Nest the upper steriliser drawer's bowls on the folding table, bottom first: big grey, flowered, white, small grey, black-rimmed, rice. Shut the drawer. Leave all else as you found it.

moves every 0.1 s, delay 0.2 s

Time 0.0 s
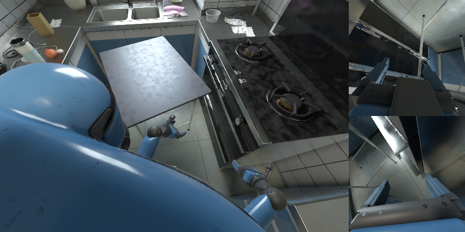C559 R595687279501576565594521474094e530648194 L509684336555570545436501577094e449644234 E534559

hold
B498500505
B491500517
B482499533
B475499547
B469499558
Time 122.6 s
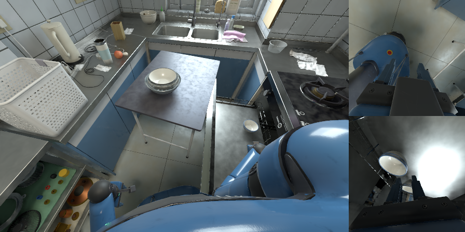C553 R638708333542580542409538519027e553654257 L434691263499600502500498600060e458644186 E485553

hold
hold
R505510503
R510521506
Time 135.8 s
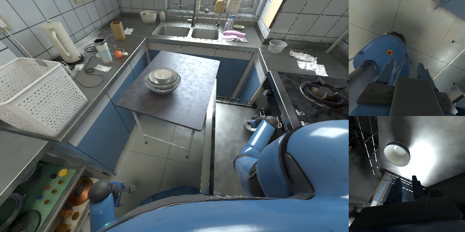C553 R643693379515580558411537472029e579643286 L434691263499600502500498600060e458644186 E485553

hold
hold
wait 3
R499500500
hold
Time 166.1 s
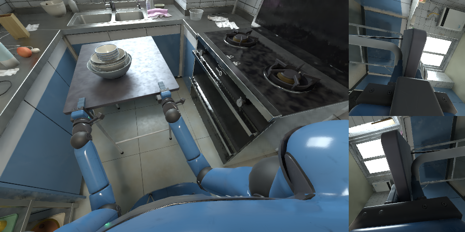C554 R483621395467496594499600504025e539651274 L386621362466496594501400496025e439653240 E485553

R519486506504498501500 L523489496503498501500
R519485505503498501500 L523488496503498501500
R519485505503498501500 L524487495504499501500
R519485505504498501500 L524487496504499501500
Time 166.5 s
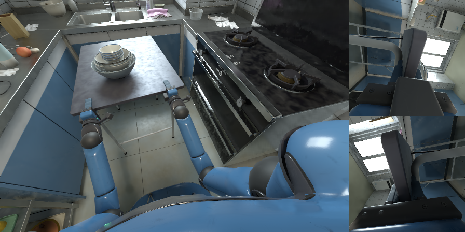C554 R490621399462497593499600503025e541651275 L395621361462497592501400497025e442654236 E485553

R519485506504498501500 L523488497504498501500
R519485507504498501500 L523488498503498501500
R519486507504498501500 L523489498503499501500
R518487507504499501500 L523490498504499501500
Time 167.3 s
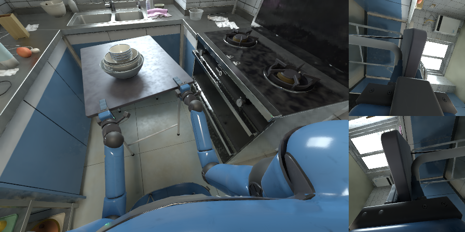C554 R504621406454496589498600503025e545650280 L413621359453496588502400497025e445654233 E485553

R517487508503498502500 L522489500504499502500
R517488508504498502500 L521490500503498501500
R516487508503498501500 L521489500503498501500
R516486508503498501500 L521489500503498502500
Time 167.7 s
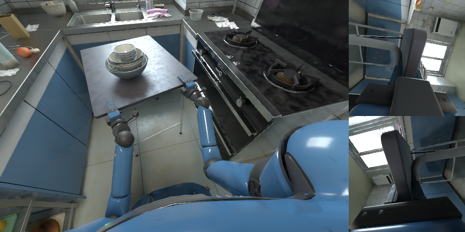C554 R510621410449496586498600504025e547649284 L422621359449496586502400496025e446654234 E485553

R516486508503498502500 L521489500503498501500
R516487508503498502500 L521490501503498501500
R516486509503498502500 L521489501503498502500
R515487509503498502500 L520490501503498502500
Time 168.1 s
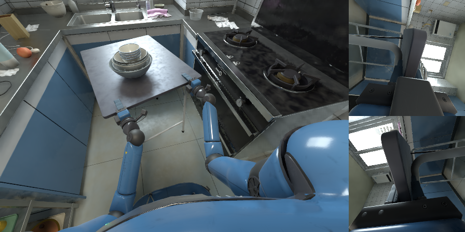C554 R517620415445496584498600503025e550647289 L430620359445496584502400497025e448654237 E485553

R514488509503498502500 L519490502503498502500
R512488508503499502500 L516491502503498501500
R509490505 L512492502
R505495501502500501500 L506498501502500501500
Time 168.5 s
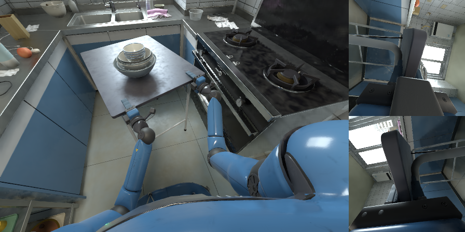C554 R522620420442496581498600503026e552644295 L439620360442496581503400497025e450653241 E485553

R503501497501500500500 L501504499500501500500
R501505496500501499500 L499508499499501499500
R500507497499501499500 L498509500500500499500
R498506499 L496509502500500500500
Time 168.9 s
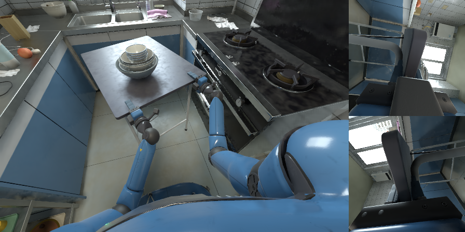C553 R524623420442499581500600501024e552645295 L441623359442499581501400499024e450653242 E485553

R497506500500500500500 L494508504500500500500
L493506506
R494501504 L492508506
L492503506
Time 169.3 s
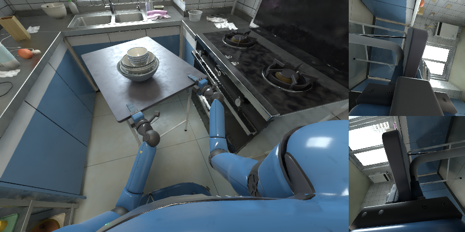C553 R525625418442501582501600500023e552646294 L442625359443501582500400501023e449653241 E485553

hold
L491501506
hold
R492502504 L491504505
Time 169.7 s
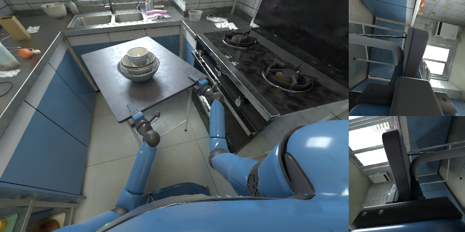C553 R525625418442501582501600499023e552646294 L442625359443501582500400501023e449653241 E485553

R492503504 L491506505
R492505505 L491507505
R491505505 L491508505
L490507506
R490503506 L490509506
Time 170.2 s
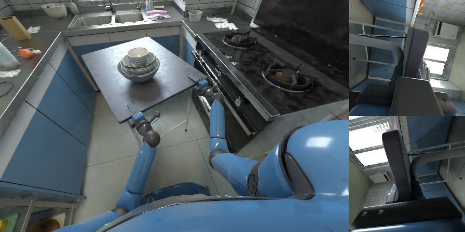C553 R525626419443500582500600500023e552646293 L442626359442500582500400500023e449653241 E485553

L490504506
hold
R490502505
R490508504500499499534 L491508506500499500533
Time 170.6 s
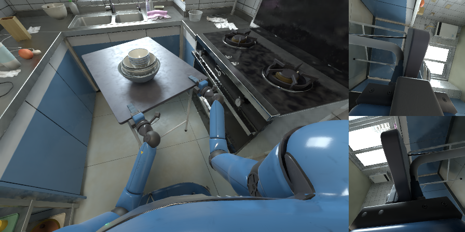C553 R526627419443500582500600500023e552646293 L442627359442500582500400500023e449653240 E485553

hold
L490508506
hold
hold
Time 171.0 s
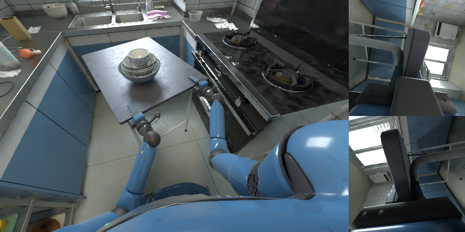C553 R526627419443500582500600500023e552646294 L442627359442500582500400500023e449654241 E485553

hold
hold
hold
R499504502499500500494 L500500501500500500500 B500500500
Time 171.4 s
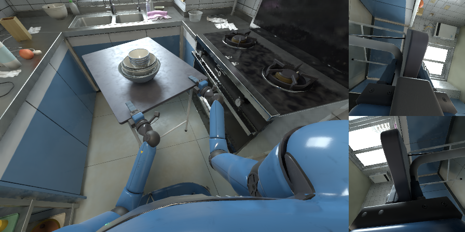C553 R525627419443500582501600501033e552646294 L441627360442500581500400499055e449653241 E485553

L501499500
hold
hold
hold
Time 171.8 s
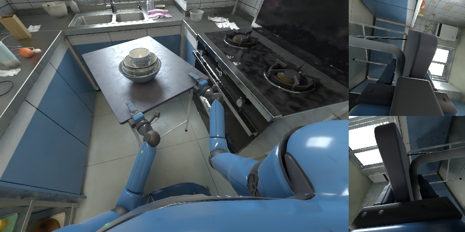C553 R526627419443501582501600500053e553646293 L442628359442500581499400500056e450653240 E485553

L499500499
R497500500501500501540
R497502500501500501540
R497502500500500501540
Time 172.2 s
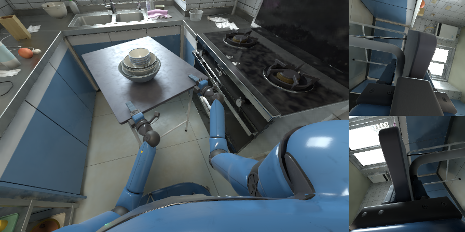C553 R526627419443501582502600500033e553646293 L441628359442500581500400500056e450653240 E485553

R497502500499500501540
R497502500500500501540
R497506501499499501533
hold
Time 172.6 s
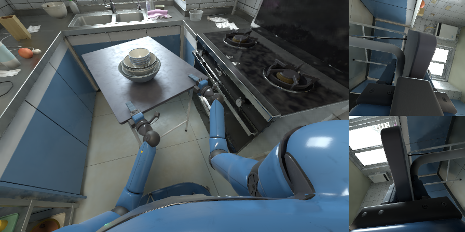C553 R526626419443500582501600501051e553646294 L441628359442500581500400500056e450653241 E485553

R500502499500500500500
hold
R500500499
hold
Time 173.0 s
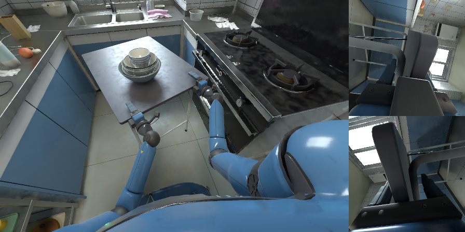C553 R525627419443500582501600501076e553646293 L441628359442500581500400500056e450653240 E485553

hold
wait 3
R505499489 L505500489
R510499479 L510500479
R513499474 L512499474
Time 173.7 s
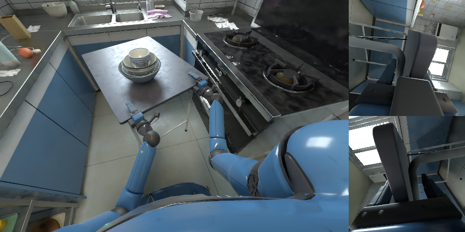C553 R526627417443500582501600500076e553646291 L442628357442500581500400500056e450654239 E485553

R513499474 L512499473
R512500474500501500500 L511499473500501500500
R510498473500502500500 L508498472500502500513
R505495470500505500500 L503495469500505500500
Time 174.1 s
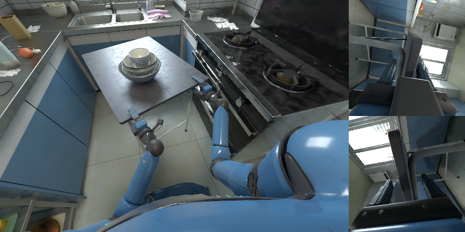C553 R532627406443500582501600500076e553650281 L447628346442500582500400500056e447654230 E485553

R501492468500508500500 L498492467500508500520
R499491471500508500500 L495491472500508500500
R498493479500506500500 L496493479500506500500
R499496490 L498496489500503500500
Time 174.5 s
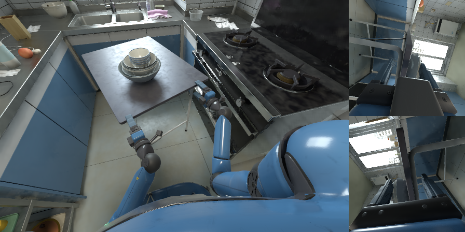C553 R533624392452501588501600500076e551654268 L447625333451500587499400500076e439654217 E485553

R500499497500501500500
hold
hold
hold
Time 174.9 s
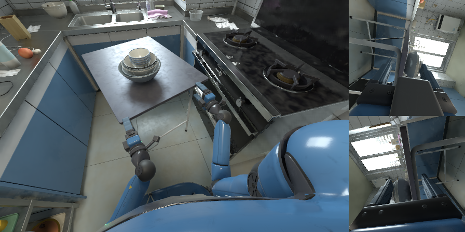C553 R533623390455501589501600500076e551654264 L447624330453500588499400500076e437653213 E485553

hold
L500500499
L499501499
hold
L500500500
hold
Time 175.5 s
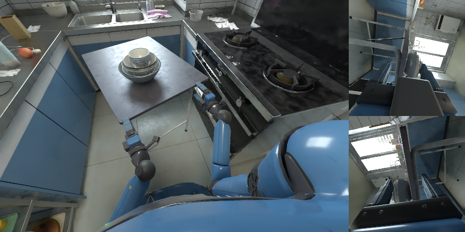C553 R533623390455501589501600500076e551654264 L446624329453500588499400500076e437653213 E485553

hold
hold
hold
hold
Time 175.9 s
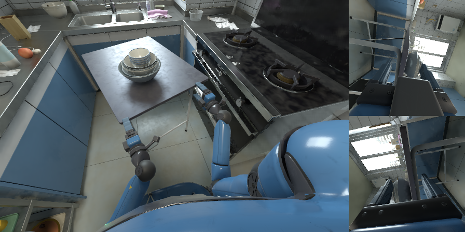C553 R533623390455501589501600500076e551654264 L447624329453500588499400500076e437653213 E485553

hold
hold
hold
hold
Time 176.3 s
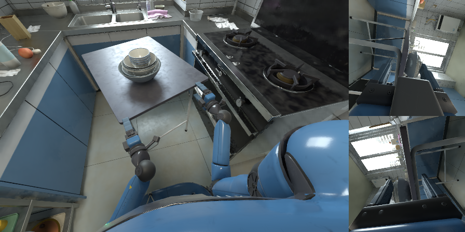C553 R533623390455501589501600500076e551654264 L447624329453500588499400500076e437653213 E485553

done
